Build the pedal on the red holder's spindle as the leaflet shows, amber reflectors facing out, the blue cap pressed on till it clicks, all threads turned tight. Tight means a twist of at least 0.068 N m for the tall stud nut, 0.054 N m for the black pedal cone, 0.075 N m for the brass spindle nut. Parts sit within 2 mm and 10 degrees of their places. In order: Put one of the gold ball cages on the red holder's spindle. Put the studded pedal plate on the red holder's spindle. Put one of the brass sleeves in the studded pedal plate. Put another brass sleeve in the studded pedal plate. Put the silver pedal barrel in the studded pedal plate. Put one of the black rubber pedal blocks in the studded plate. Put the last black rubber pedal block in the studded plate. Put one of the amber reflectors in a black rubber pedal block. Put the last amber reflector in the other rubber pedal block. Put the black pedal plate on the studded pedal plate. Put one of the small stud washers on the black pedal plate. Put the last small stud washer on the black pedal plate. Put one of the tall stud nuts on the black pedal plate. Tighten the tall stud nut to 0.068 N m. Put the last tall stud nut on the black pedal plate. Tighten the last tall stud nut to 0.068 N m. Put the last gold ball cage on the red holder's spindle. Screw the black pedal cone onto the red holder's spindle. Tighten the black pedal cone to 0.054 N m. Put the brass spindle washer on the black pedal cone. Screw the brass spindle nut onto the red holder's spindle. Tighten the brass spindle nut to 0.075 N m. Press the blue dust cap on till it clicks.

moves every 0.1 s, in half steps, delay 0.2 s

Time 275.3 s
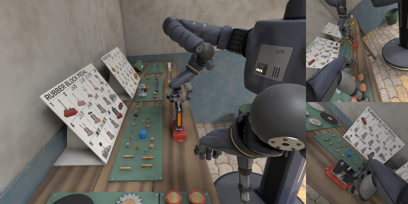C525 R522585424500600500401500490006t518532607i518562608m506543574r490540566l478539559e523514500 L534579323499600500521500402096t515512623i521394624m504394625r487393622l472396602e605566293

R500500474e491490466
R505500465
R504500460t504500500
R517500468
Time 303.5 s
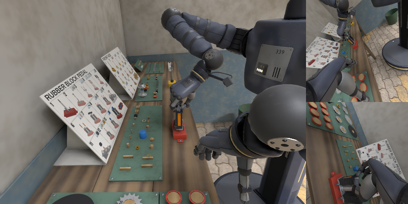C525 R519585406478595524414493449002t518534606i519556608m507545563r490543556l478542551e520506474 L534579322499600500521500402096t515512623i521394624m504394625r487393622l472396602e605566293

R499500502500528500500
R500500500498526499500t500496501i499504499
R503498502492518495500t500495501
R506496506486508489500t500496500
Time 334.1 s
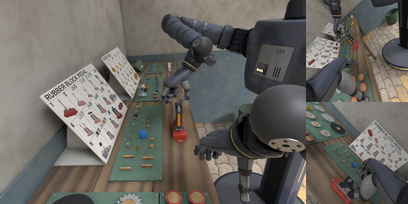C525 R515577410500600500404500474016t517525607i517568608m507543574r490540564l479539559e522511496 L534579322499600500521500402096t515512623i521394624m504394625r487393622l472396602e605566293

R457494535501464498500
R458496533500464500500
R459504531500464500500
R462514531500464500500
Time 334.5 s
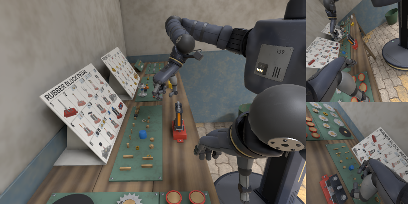C525 R505576417500600500414501449015t517525607i517568608m507543574r490540566l479539559e528515512 L534579323499600500521500402096t515512623i521394624m504394625r487393622l472396602e605566293

R466526528500464500500
R468534525499464502500e515518528
R471540524499464502500
R472542522499464502500
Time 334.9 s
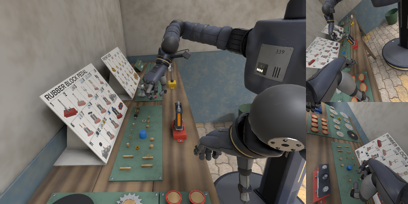C525 R498579423501600501429501430015t517525607i517568608m507543574r490540566l479539559e531519518 L534579323499600500521500402096t515512623i521394624m504394625r487393622l472396602e605566293

R472546522500464500500
R472546522500464500500
R472544522500464500500
R472544522500464500500
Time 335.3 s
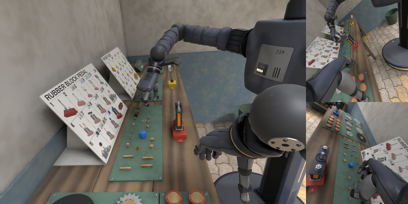C525 R492588428500600500450500413015t517525607i517568608m507543574r490540566l479539559e533524522 L534579323499600500521500402096t515512623i521394624m504394625r487393622l472396602e605566293

R475546522500464500500
R475546522499464502500
R476542520499468502500
R480536516500472500500
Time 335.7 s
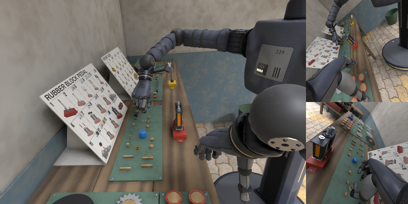C525 R485599434500600500478500402015t517525607i517568608m507543574r490540566l479539559e531533520 L534579322499600500521500402096t515512623i521394624m504394625r487393622l472396602e605566293

R486530510500482500500
R494526506502490501500
R499516502
hold
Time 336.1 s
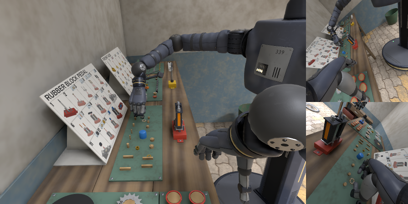C525 R481607437500600500495500400015t517525607i517568608m507543574r490540566l479539559e529538518 L534579322499600500521500402096t515512623i521394624m504394625r487393622l472396602e605566293

hold
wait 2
R499508502
R499516502e498502496
R500520500e498502496
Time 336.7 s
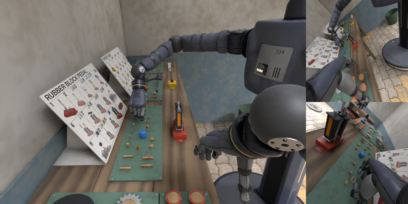C525 R481608437500600501496501400015t517525607i517568608m507543574r490540566l479539559e529539517 L534579322499600500521500402096t515512623i521394624m504394625r487393622l472396602e605566293

R501520498e499508497
R501518498e499508497
R500512500e498504496
Re500502500
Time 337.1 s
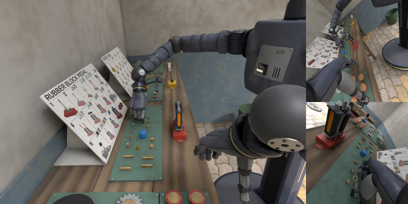C525 R481612437500600501496501400015t517525607i517568608m507543574r490540566l479539559e529540517 L534579322499600500521500402096t515512623i521394624m504394625r487393622l472396602e605566293

hold
Ri500501501
Rt500504500i500497501
R500502500t501505500i501496501
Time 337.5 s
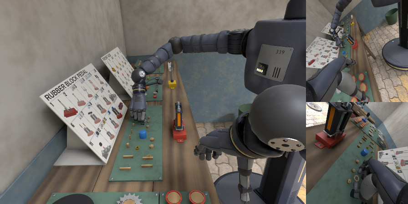C525 R481614437500600500496500400015t517525607i517568607m507543574r490540566l479539559e528540516 L534579322499600500521500402096t515512623i521394624m504394625r487393622l472396602e605566293

Ri501495500
Ri501495500
Rt500502500i500495500
Rt500499500i499500500
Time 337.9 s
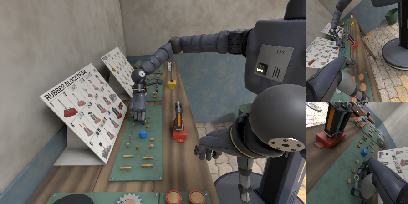C525 R481614437500600500496500400009t518530607i518564607m507543574r490540566l479539559e528540516 L534579322499600500521500402096t515512623i521394624m504394625r487393622l472396602e605566293

Rt500500499i500499499
Rt500501498i500498499m500500497r500500497l500500497
Rl501500497
Rt500503499i500496499m500500497r500500497
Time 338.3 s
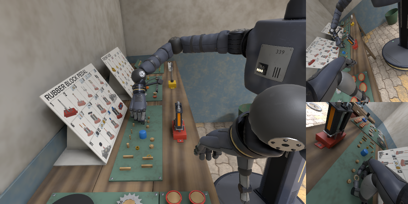C525 R481614437500600501496501400008t518530606i518562607m507543574r490540566l479539559e528540516 L534579322499600500521500402096t515512623i521394624m504394625r487393622l472396602e605566293

Rm500500497r500500497l501501498
Rm500500497l500500498
Rm500500497r500500497l500500498
Ri501496499m500500497r500500497l500500498
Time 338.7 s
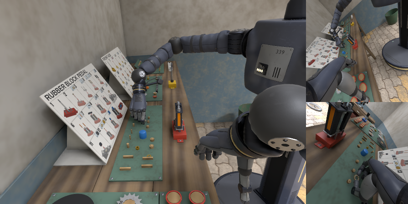C525 R481614437500600501496501400007t517531606i518562607m507543569r490540562l479539556e528540516 L534579323499600500521500402096t515512623i521394624m504394625r487393622l472396602e605566293

R500494500m500500497l500501498
R500486500
R500478500m500501498r499501499l500501499
R503474499500504500500
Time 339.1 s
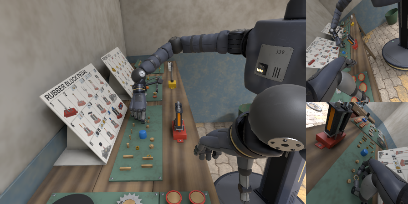C525 R481613437500600501496501400006t518531606i518561608m507543566r490540559l479540553e528540516 L534579323499600500521500402096t515512623i521394624m504394625r487393622l472396602e605566293

R508472495498508499500
R511472493500514500500t500502499r500502499
R516468489500524500500
R523462486500532500500e513464517
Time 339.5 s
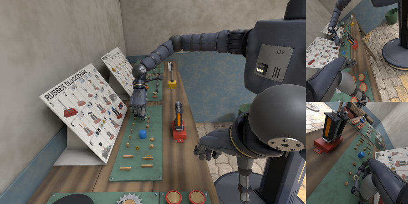C525 R482607436500600500492500400007t518531606i518561608m507544564r490541558l478541552e529538518 L534579322499600500521500402096t515512623i521394624m504394625r487393622l472396602e605566293

R526458485500534500500e512456515
R528458485500536500500
R529460483500538500500
R528460482500538500500
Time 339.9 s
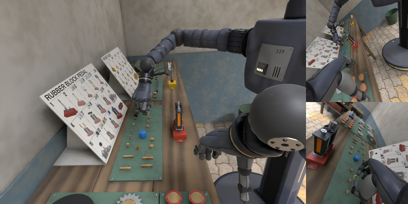C525 R488598433500600500466500406006t518531607i518561608m507544564r490543557l478541552e532528522 L534579322499600500521500402096t515512623i521394624m504394625r487393622l472396602e605566293

R531462481500536500500
R534466479500538500500
R537470478500538500500
R538474477498538499500
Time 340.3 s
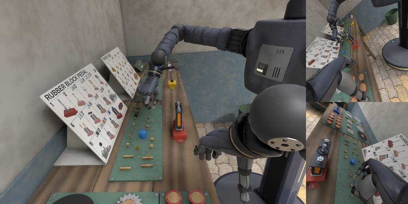C525 R494590429500600500441500419006t518531607i518561608m507544564r490543557l478541552e533523522 L534579323499600500521500402096t515512623i521394624m504394625r487393622l472396602e605566293

R539476475498538499500
R540476473501536498500
R541476476501536498500
R541476476500538500500e478472453
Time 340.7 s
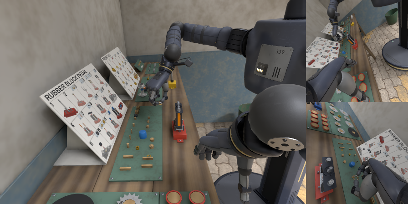C525 R502585424500600500423500436006t518531607i518561608m507544564r490543557l478541552e532521520 L534579323499600500521500402096t515512623i521394624m504394625r487393622l472396602e605566293

R541476476500538500500
R540476473500538500500
R539478475501536498500
R538480477501534498500
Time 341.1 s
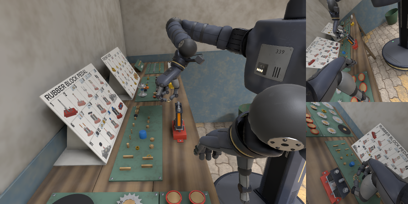C525 R511580419500600500408500460006t518531607i518561608m507544564r490543557l478541552e527516510 L534579323499600500521500402096t515512623i521394624m504394625r487393622l472396602e605566293

R532486482500528500500
R523494486502520501500
R513508491501512498500
R505516496
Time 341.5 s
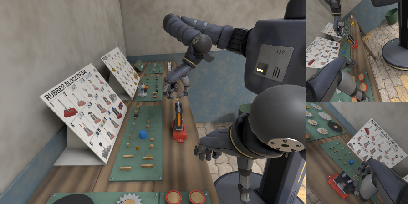C525 R519576414500600500401500484006t518531607i518561608m507544564r490543557l478541552e522510494 L534579322499600500521500402096t515512623i521394624m504394625r487393622l472396602e605566293

R502514501e499500494
R501504503500500500500
hold
hold
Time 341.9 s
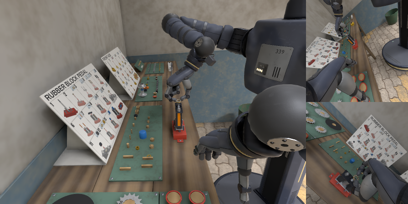C525 R519579414501600500401501486006t518531607i518561608m507544564r490543557l478541552e521511492 L534579323499600500521500402096t515512623i521394624m504394625r487393622l472396602e605565293

hold
hold
R500500500
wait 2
R499502502492500502500
R501502503485500502500
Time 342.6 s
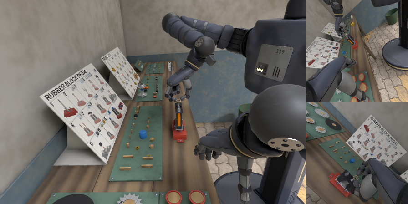C525 R519578414500600500401500486006t518531607i518561608m507544564r490543557l478541552e521510492 L534579322499600500521500402096t515512623i521394624m504394625r487393622l472396602e605565293

R501500506483500501500
R501500506483500501500
R501504503488500500500
R500506500
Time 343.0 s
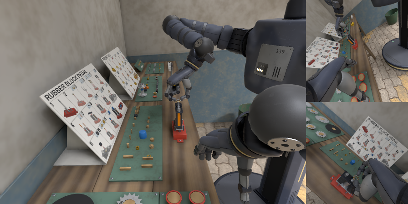C525 R519578414499599490401498486006t518531607i518561608m507544564r490543557l478541552e522513497 L534579323499600500521500402096t515512623i521394624m504394625r487393622l472396602e605565293

R500508500
R501506498
R500504500
hold
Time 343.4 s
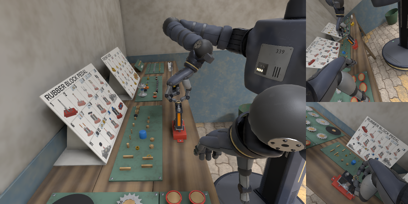C525 R519580414499599486401497486006t518531607i518561608m507544564r490543557l478541552e522515500 L534579322499600500521500402096t515512623i521394624m504394625r487393622l472396602e605565293

hold
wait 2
R502508501
R502516501
R500516500
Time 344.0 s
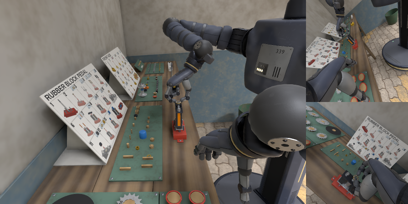C525 R519580414499599486401497486006t518531607i518561608m507544564r490543557l478541552e522515500 L534579322499600500521500402096t515512623i521394624m504394625r487393622l472396602e605565293

R500512500
R500508500
hold
R500500500
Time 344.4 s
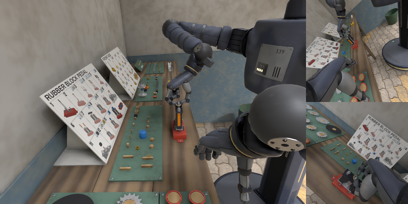C525 R519583414499599486401497486006t518531607i518561608m507544564r490543557l478541552e522517499 L534579322499600500521500402096t515512623i521394624m504394625r487393622l472396602e605565293

hold
Rt501501499
Rt500501500i500499500
Rt500499500i500501500
Rt500497500i500502500
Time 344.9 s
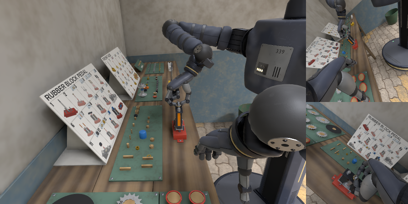C525 R519584414499599486401497486006t518531607i518561608m507544564r490543557l478541552e522517499 L534579322499600500521500402096t515512623i521394624m504394625r487393622l472396602e605565293

Rt500496500i500504500
Ri499505500m500499504r500498503l500499502
Rm500500506r500499504l501498503
Rm500499507r500500504l500499505
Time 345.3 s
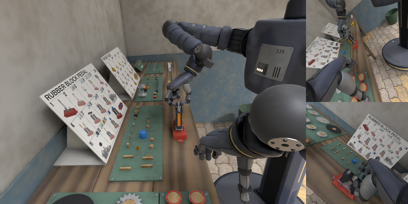C525 R519584414499599486401497486011t518528607i518564608m507544564r490543557l478541552e522517499 L534579322499600500521500402096t515512623i521394624m504394625r487393622l472396602e605565293

Rm499500506r500500504
Rr500500503l500500503
Rt499500500
Rm500500501r500500502l501500502
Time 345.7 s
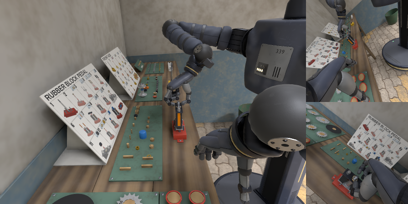C525 R519584414499599486401497486013t518527607i517567608m506543572r490542563l478539557e522517499 L534579322499600500521500402096t515512623i521394624m504394625r487393622l472396602e605565293

hold
R500498500
R500484500r500499501
R499470502t500499500i500501500
R493466507500504500500e511476509
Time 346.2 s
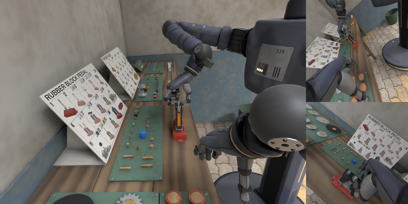C525 R519583414499599486401498486013t517527607i517567608m506543574r490541565l479539559e522517499 L534579322499600500521500402096t515512623i521394624m504394625r487393622l472396602e605565293

R482468514502510501500
R465482525503518499500
R449498536504526498500
R439518545505532496500
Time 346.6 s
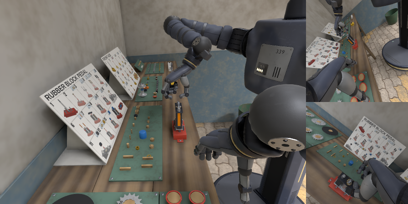C525 R516576416498599487400497492014t517526607i517568608m506543574r490541566l479539560e523513501 L534579322499600500521500402096t515512623i521394624m504394625r487393622l472396602e605566293

R435532547505536496500
R435542547504538498500e499516506
R438546546506536499500
R438546546506536499500
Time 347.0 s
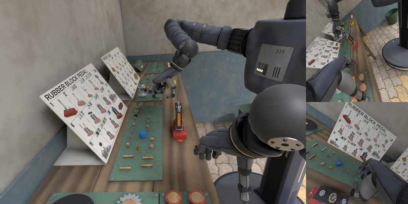C525 R503581426499600490401500516014t517526607i517568608m506543574r490541566l479539560e524516505 L534579323499600500521500402096t515512623i521394624m504394625r487393622l472396602e605566293

R438546546506538499500
R438546546506538499500
R436546545507536497500
R436546545505536496500e491520485
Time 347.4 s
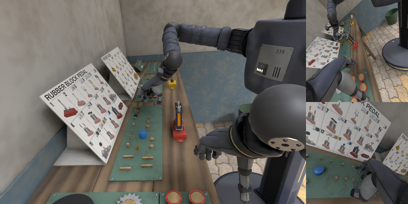C525 R489591436498600495410501543014t517526607i517568608m506543574r490541566l479539560e523521505 L534579323499600500521500402096t515512623i521394624m504394625r487393622l472396602e605566293

R439546545504536498500e489518479
R447540540504530500500
R457532532504524500500
R474528519503516499500
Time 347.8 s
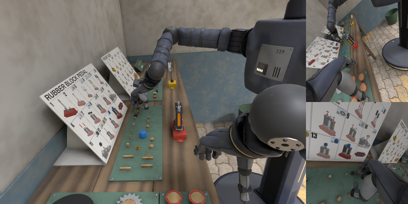C525 R474603447500600499426501568014t517526607i517568608m506543574r490541566l479539560e521527501 L534579322499600500521500402096t515512623i521394624m504394625r487393622l472396602e605565293

R487524509500508500500
R496516502
hold
R502500501
